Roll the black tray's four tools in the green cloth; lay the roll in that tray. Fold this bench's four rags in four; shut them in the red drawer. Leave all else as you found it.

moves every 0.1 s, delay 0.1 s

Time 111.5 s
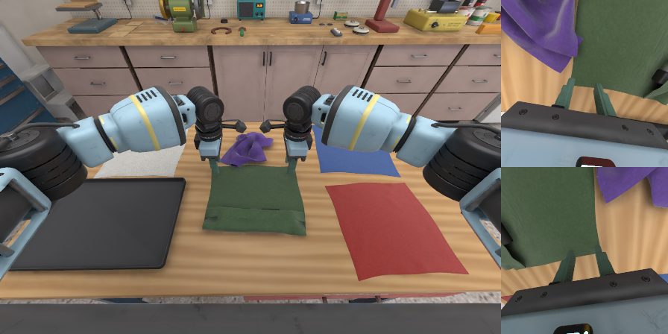C548 R531617351500600500500500600030e588556299 L474617353499600500500500400031e418557300 E500549

R500508505500500500495 L500507505500500499494
R500508506 L500507505
R500507506501500500497 L500507504500500500497
R501506504 L500506503
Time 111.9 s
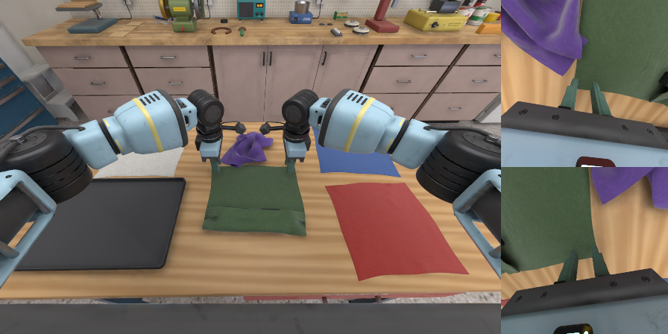C548 R531620353500600500500500600022e586557299 L473620355500600500500500400022e420558300 E500549

R501505503 L500505503
hold
hold
hold
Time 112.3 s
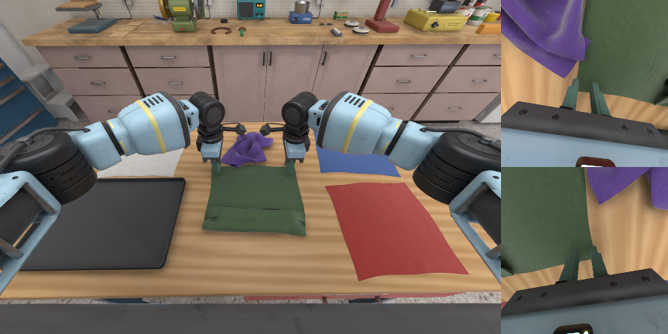C548 R531621354500600500500500600022e585558299 L473621356500600500500500400022e421559300 E500549

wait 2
R500502500 L500502500
R500503500 L500504500
R500504500 L500505500
R500504500 L500504500
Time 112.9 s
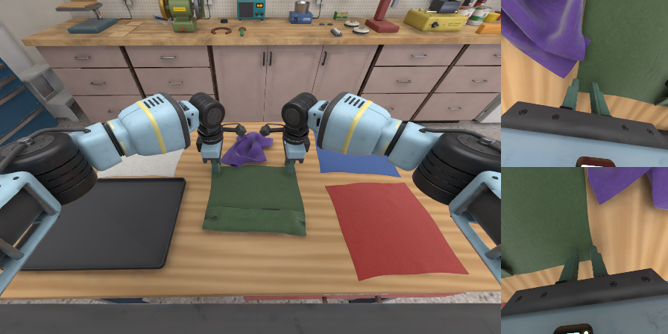C548 R531622354500600500500500600022e585559299 L473622356500600500500500400022e421559300 E500549

L500503500
hold
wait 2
R500501500
R500502500 L500502500
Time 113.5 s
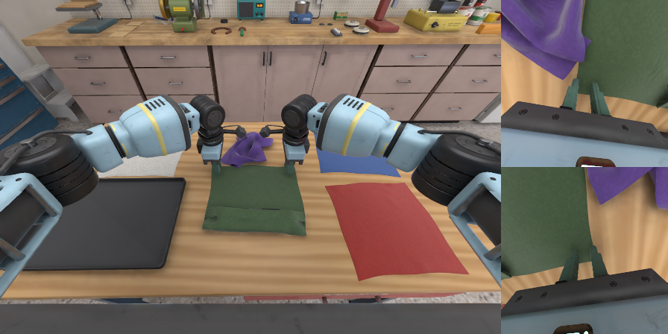C548 R531623354500600500500500600022e585559299 L473623356500600500500500400022e421560300 E500549

R500503500 L500503500
R500503500 L500504500
R500504500 L500504500
R500504500
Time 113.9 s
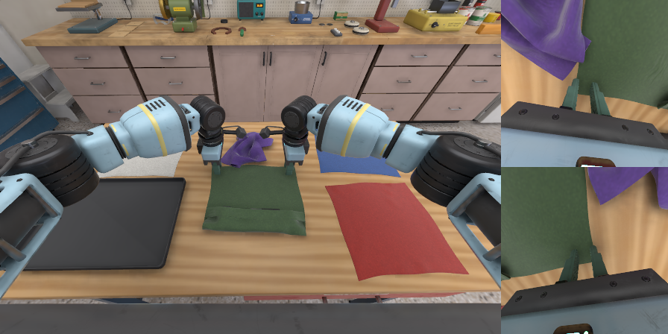C548 R531624354500600501500499600022e585560299 L473624356500600500500500400022e421560300 E500549

R500505500
R500504500499500500497
R500504500499500500490 L500504499500500500492
R500504498499500500495 L500504498
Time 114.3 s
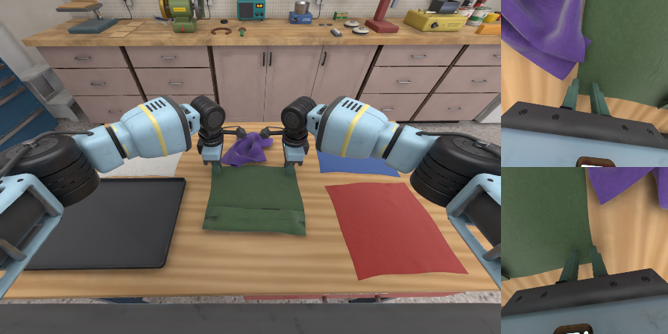C548 R531624354500600500500500600014e584560299 L473624356500600500500500400022e421560300 E500549

R501504497500500500497 L500503497500500500491
R501504496 L500503497
R501503496499500500493 L500504497499500500497
R500503496 L500504496
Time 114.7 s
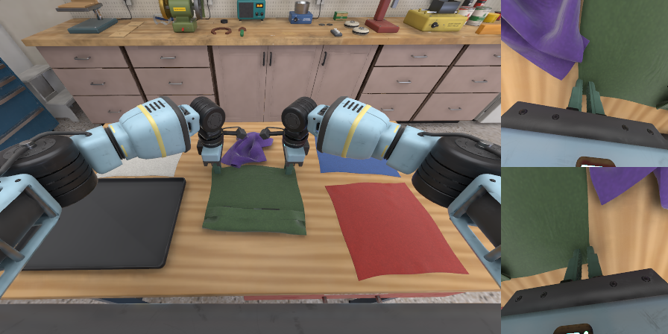C548 R531624353500600501500499600005e586560299 L474624355500600501500501400005e420560300 E500549

R500504496499500499495 L499503496
R501504496 L499503495500500500495
R501503497 L500504496
hold
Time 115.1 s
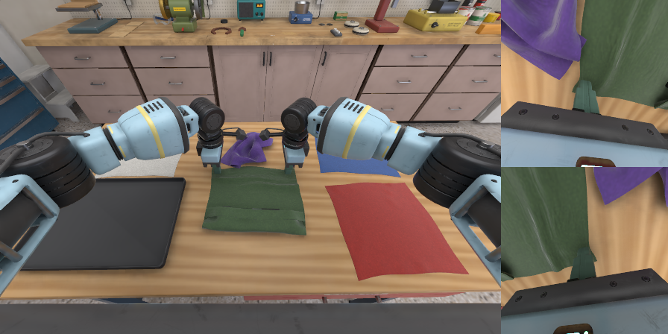C548 R531624352500600500500500600000e586560299 L473623354500600501500501400000e419561300 E500549

R501504499
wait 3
R501500499 L500501498
R501497498499500500510 L500498498498500500510
R501494499500500500508 L500495498498500499508
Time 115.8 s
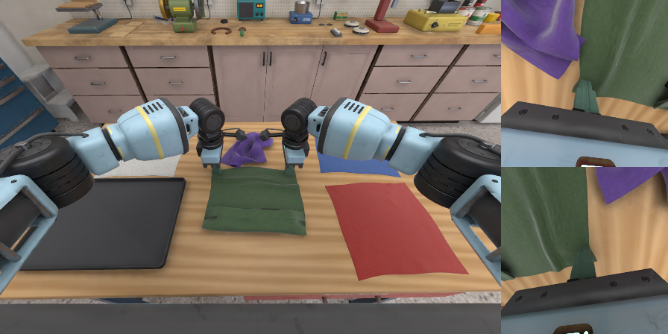C548 R531623351500600500500500600000e587560298 L473623353500600500500500400000e419560299 E500549

R500493499500500500516 L500493498499500499516
R500495498 L499495497
R500497496500500500521 L500497496500500500524
R500498495 L500499495
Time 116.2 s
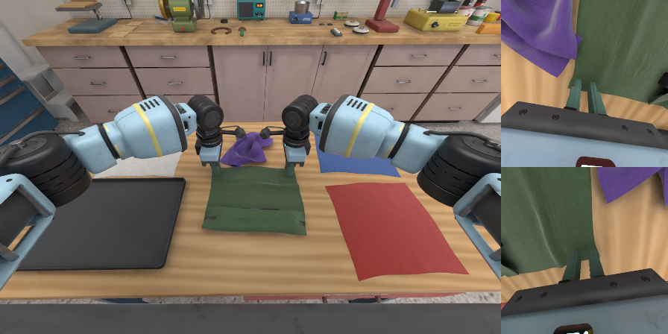C548 R531621350500600500500500600023e588559298 L473621352501600499500499400023e417560299 E500549

R500499494500500500510 L500499495500500500510
R500500495 L500500495
R500500496 L500500495
R500500497
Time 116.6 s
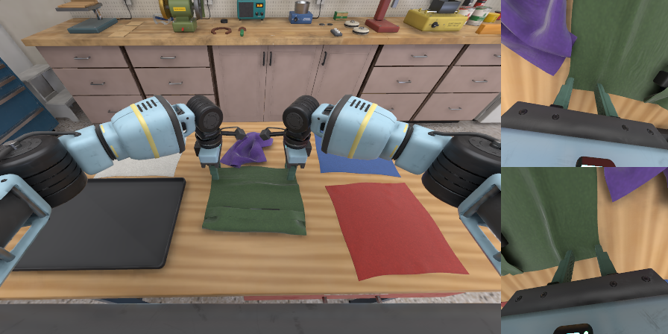C548 R531621348500600500500500600040e589559298 L473621350501600499500499400040e416560299 E500549

hold
hold
hold
R500503501 L500503501
R499505502 L500505502500500501500
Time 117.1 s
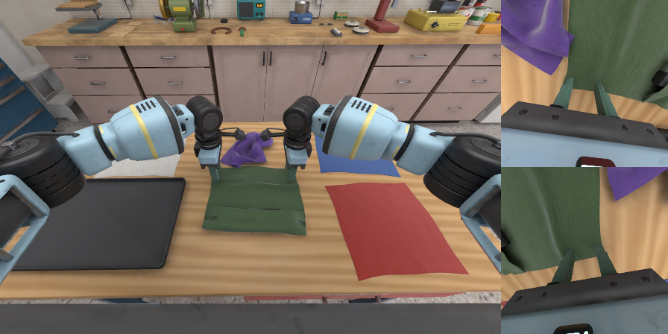C548 R531621348500600500500500600040e589559298 L473621349501600499500499400040e416560299 E500549

R499506502 L500506503
R500505502 L501504503
R500504501 L501503502501500500500
hold
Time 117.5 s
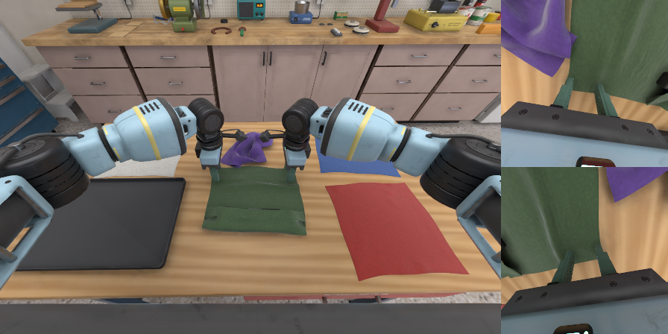C548 R531623348500600500500500600040e588560298 L474623351500600500500500400040e417561299 E500549

hold
hold
R500501500 L500501500
R500502500 L500502500
R500504500 L500503500
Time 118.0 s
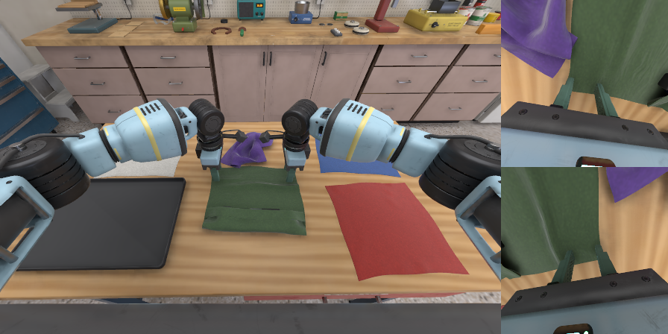C548 R531624348500600500500500600040e588560298 L473623351500600500500500400040e417561299 E500549

R500504500 L500504500
R500505500 L500505500
hold
R500505499499500501493 L500505499499500500493
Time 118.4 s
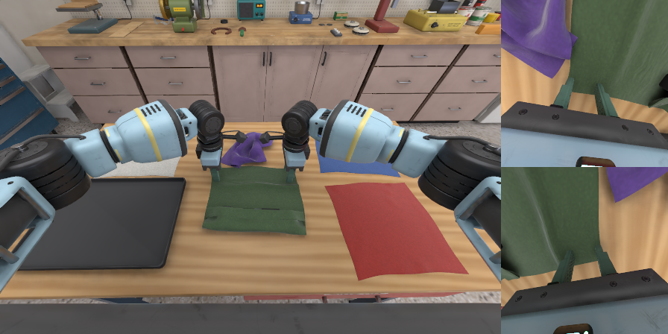C548 R531624349500600500500500600040e588561298 L474624351500600500500500400039e417561299 E500549

hold
R500505498499500500490 L500504498500500500493
hold
R500504497499500500493 L499504498499500500496
